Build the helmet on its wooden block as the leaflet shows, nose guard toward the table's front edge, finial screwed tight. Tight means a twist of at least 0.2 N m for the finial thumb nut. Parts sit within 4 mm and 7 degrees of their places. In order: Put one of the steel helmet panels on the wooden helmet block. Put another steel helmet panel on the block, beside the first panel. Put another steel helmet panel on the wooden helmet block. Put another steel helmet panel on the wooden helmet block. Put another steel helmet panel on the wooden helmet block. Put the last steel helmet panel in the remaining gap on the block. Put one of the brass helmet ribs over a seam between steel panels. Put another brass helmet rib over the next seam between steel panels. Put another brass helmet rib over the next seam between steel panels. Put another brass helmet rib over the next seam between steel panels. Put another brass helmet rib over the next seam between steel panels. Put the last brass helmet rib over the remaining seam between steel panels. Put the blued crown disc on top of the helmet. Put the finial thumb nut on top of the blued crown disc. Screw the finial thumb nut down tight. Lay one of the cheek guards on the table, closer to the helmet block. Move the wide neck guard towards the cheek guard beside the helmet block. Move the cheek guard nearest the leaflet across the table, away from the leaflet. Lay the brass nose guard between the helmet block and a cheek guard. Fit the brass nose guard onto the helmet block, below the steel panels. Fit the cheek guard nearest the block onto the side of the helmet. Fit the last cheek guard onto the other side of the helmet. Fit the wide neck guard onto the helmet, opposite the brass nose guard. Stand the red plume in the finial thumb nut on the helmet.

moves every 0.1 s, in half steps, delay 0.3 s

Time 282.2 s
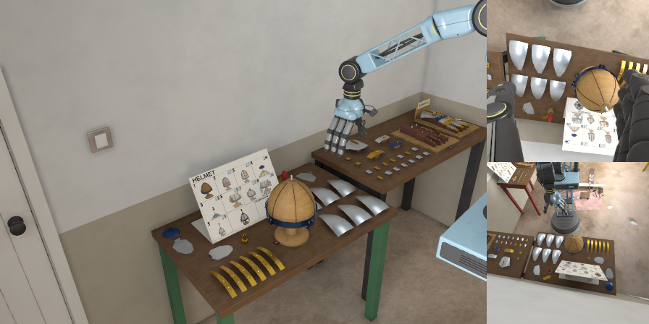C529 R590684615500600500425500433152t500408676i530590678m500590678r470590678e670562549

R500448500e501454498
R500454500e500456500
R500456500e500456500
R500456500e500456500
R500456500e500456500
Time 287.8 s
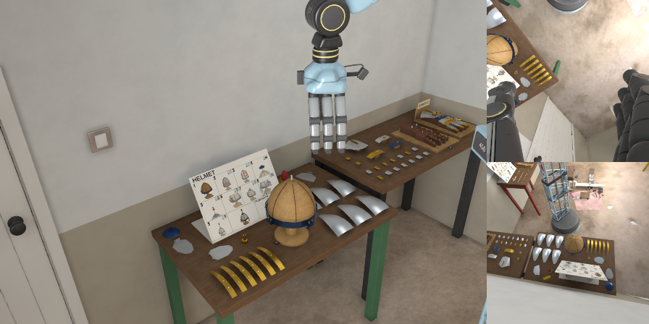C529 R543615494500600500499500400152t500408676i530590678m500590678r470590678e645492509

B500500535
R499500504 B500500526
B500500518
hold
R501500502 B505500502
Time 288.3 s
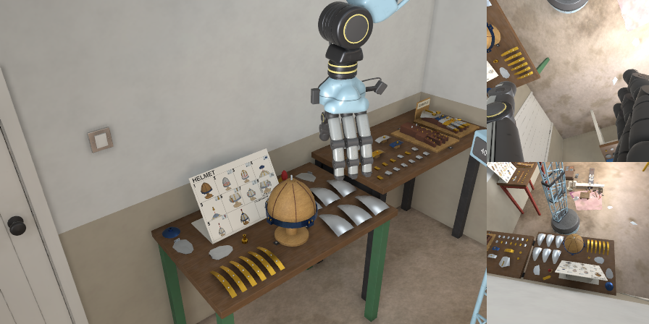C529 R547615466500600500517500401152t500408676i530590678m500590678r470590678e645492499

B516500500
R496500501 B529500500
B542500499
B552500499
B560500500
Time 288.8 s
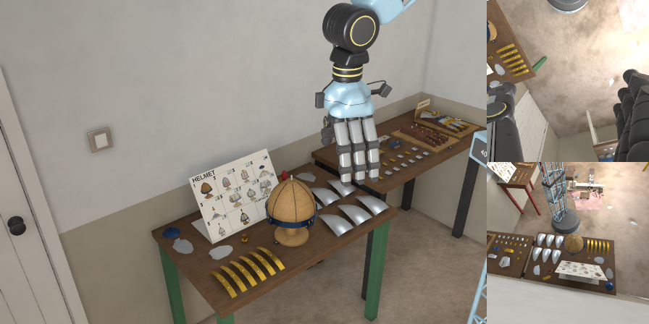C529 R547615461499600500520500402152t500408676i530590678m500590678r470590678e643492496

B565500500
B567500500
B566500500
B562500500
B556500499
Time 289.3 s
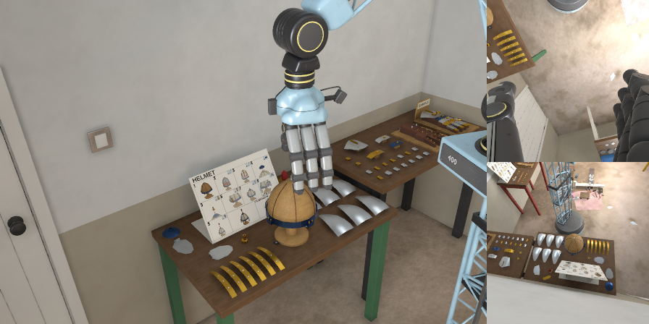C529 R520615456499600500520500402152t500408676i530590678m500590678r470590678e616492491

B546500499
B534500500
B520500500
B508500499
B501500494
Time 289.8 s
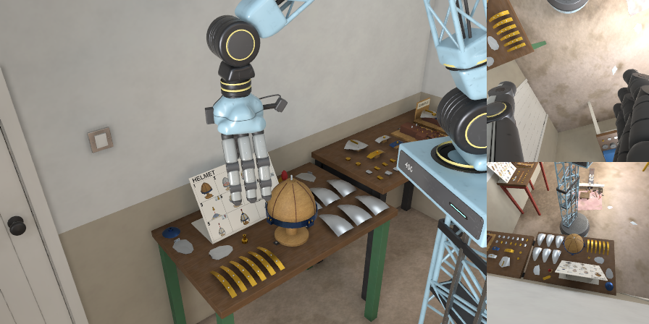C529 R490615450500600500520500402152t500408676i530590678m500590678r470590678e587492485

B499500487
B499500478
R497502503 B500500470
B500500461
B500500454
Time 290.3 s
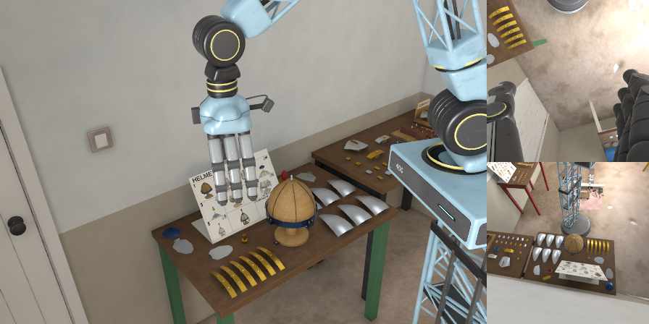C529 R485615451499600500518500402152t500408676i530590678m500590678r470590678e582492485

R501500502 B499500447
B500500441
R501500502 B500500435
B500500430
B500500426
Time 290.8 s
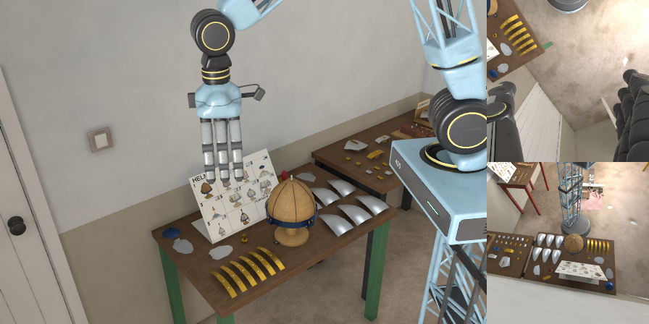C529 R481615474500600500504500400152t500408676i530590678m500590678r470590678e582492493

R501498502 B500500422
B500500420
R501500502 B500500418
B500500417
B500500416
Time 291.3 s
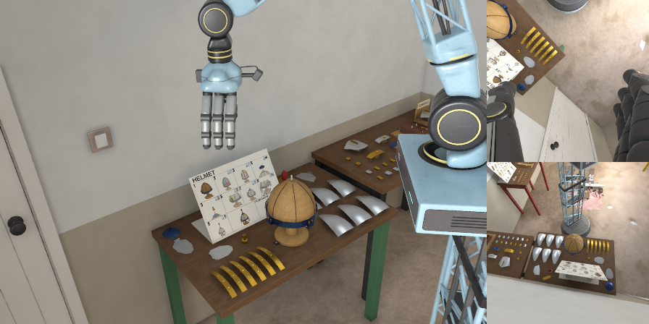C529 R482615515500600500479500402152t500408676i530590678m500590678r470590678e585492508

B500500417
B500500419
B500500422
B500500426
B500500430
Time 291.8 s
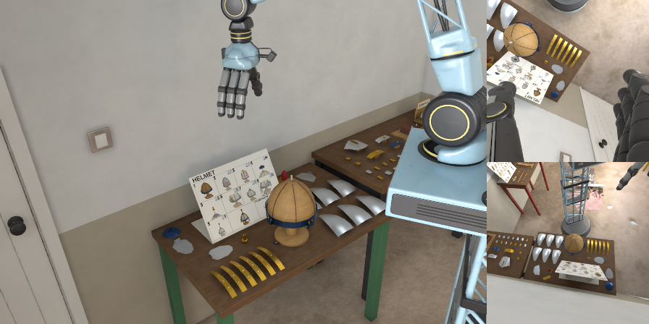C529 R497615560500600500451500413152t500408676i530590678m500590678r470590678e593492523

B500500434
B500500439
R499500498 B500500446
B500500453
B500500461
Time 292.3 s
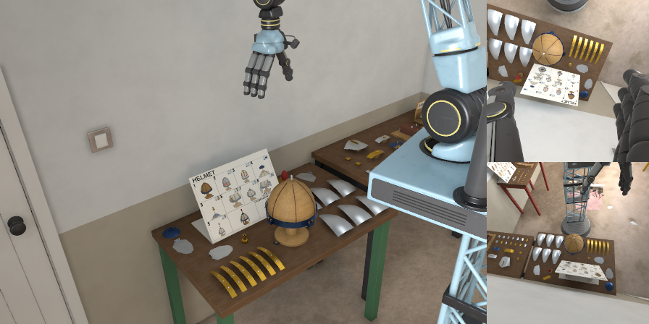C529 R520615594500600500430500428152t500408676i530590678m500590678r470590678e603492534

B500500468
R499500498 B500500477
B500500485
R497498497 B500500493
hold
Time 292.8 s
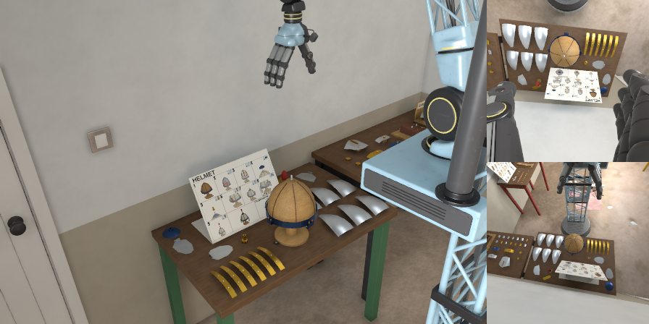C529 R538615612500600500420500440152t500408676i530590678m500590678r470590678e611492539

hold
hold
R505520505498510499500t500501500i500499500m500499500r500499500
R512544507498524499500t500505500i500495500m500495500r500495500
R518570514495538497500t500508500i500492500m500492500r500492500
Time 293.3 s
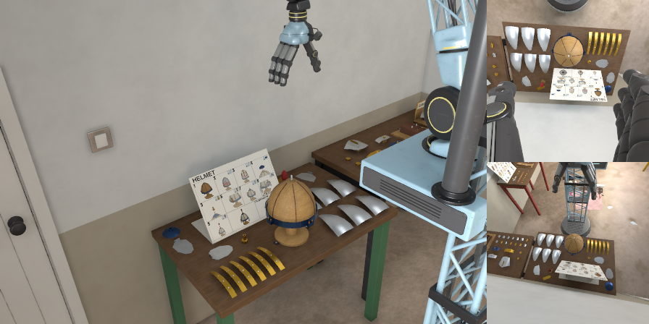C529 R541615615500600500418500443152t500408676i530590678m500590678r470590678e613492540

R523586519495546497500t500510500i500490500m500490500r500490500
R528598522495552497500t500510499i500490499m500490499r500490499
R528602522497556497500t500509499i500490499m500490499r500490499
R530602521497556497500t500507500i500490500m500490500r500490500
R530602521497554497500t500506500i500490500m500490500r500490500
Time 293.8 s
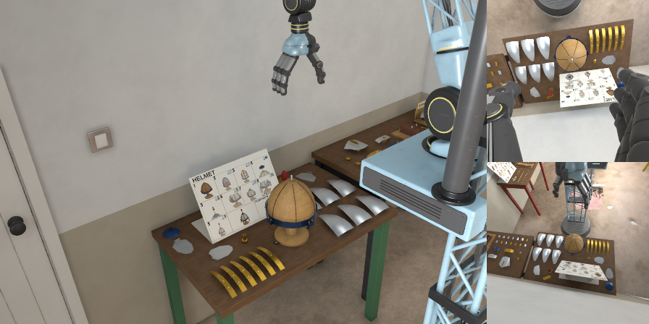C529 R545628617501600497407500464143t500415676i530582679m500582679r470582679e609496547

R530602521498554499500t500506500i500489500m500489500r500489500
R530602519498556499500t500507500i500488500m500488500r500488500
R532602519497556497500t500508499i500488500m500488500r500488500
R532602519497556497500t500509499i500488500m500488500r500488500
R530602521499554496500t500509500i500495500m500495500r500495500
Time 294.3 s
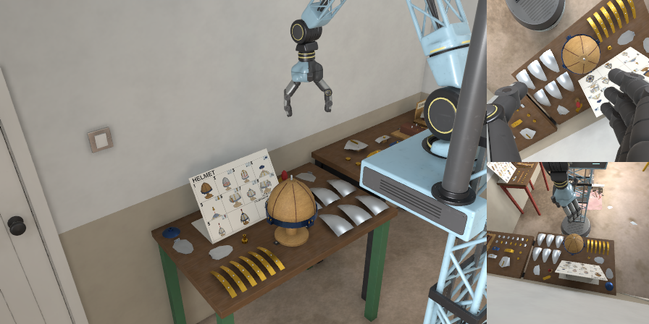C529 R552654622502600492401503512116t500426676i530566678m500566678r470566678e602504562

R532602520499554496500t500509500i500495500m500495500r500495500
R532602519499556498500t500510500i500496500m500496500r500496500
R531602517499556498500t500511500
R531602517501554496500t500502500
R532600519501554496500t500511500i500492500m500492500r500492500
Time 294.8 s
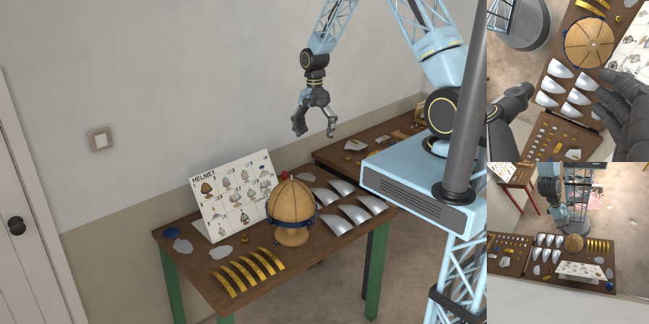C529 R560681627500599489419507558092t500438676i530553678m500553678r470553678e594518577

R531602517501556498500t500501500i500499500m500499500r500499500
R534602518501556498500t500502500i500499500m500499500r500499500
R534602518503556497500t500501500i500503500m500503500r500503500
R532600519503556495500t500501500
R529602515503556495500
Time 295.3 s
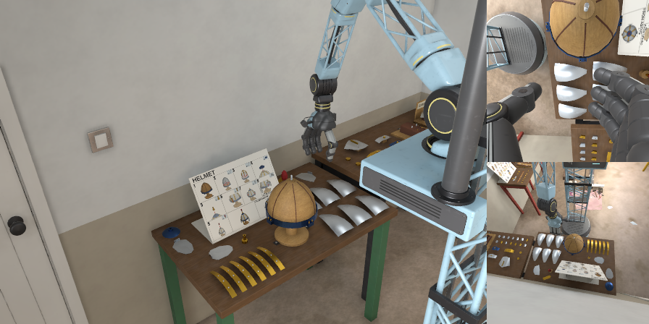C529 R568707632498599489457510590074t500449676i530546678m500546678r470546678e589535592

R529602515503554497500
R528602513503554497500
R526600514505554497500
R521600511505556495500
R519600509505556495500
